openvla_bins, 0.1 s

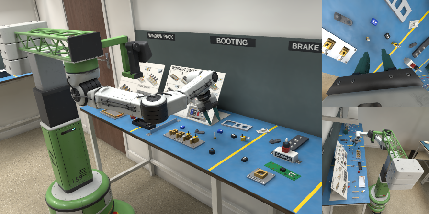R 256 61 1443, 41 84 36, 91 -41 -9, 36. Base. Camera 1581, -10 -92 -37

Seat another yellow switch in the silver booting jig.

141 128 125 115 109 120 98 128 128 128
